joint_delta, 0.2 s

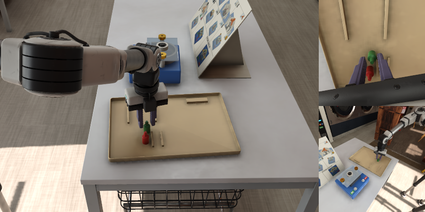R joints 54 105 -114 116 -86 62 144, 669 -7 42, -1 1 -100, 100 7 -1, 25. Torso joints 593. Base. Camera 534 -769 750, 17 75 -64, 98 -22 0

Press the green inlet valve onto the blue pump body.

R498501499501498500503475 B500500500
